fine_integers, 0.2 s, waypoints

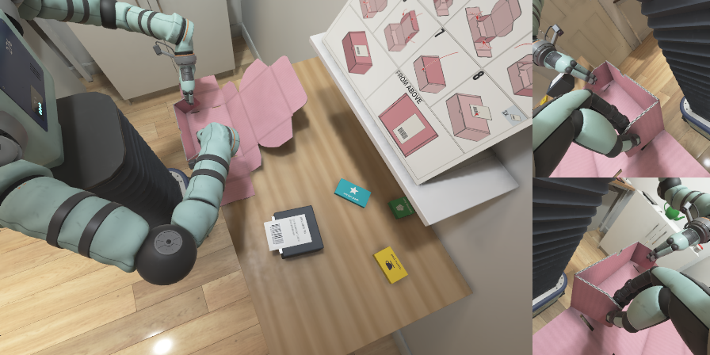R 394 -120 809, -9 -2 -100, -13 99 -1, 5, tips 13 30 104, 20 47 105, 8 49 107. L 394 85 810, -9 2 -100, 13 99 1, 5, tips 17 -26 104, 19 -44 106, 7 -44 103. Base. Camera 418 -537 1506, 15 36 -92, 93 -36 1
39358,-11989,80881,1917,-30470,230,522,1288,3017,10440,1950,4738,10516,797,4859,10669,39444,8494,80971,-1928,-30481,-224,532,1717,-2640,10445,1855,-4441,10592,718,-4423,10345,0,0,0

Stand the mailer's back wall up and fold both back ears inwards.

39041,-12409,83641,726,-30821,127,3148,1288,1417,10440,1850,6338,10516,597,6259,10569,39095,8959,83736,-743,-30893,-1,3156,1317,-1240,10445,1855,-6141,10592,618,-5923,10445,28,65,-1
